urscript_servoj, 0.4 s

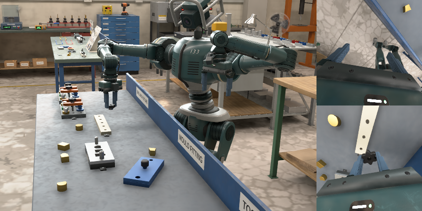R joints 97 43 -99 104 -86 84 -30, 458 -176 133, 1 1 -100, -100 -1 -1, 38. L joints 147 77 -123 117 -69 105 -140, 339 359 285, 0 0 -100, 0 -100 0, 110. Torso joints 446. Base. Camera 1629 1293 666, -69 -67 -27, -70 71 2
servoj([1.6948, 0.7500, -1.7289, 1.8068, -1.5070, 1.4654, -0.5312]) # right
rq_move(167) # right
servoj([2.5708, 1.3470, -2.1466, 2.0484, -1.2019, 1.8362, -2.4502]) # left
rq_move(0) # left
set_torso([0.446])
set_base([0.000, 0.000, 0.0000])

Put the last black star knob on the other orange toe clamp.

servoj([1.7224, 1.0353, -1.7595, 1.8642, -1.5179, 1.4829, -0.9970]) # right
rq_move(190) # right
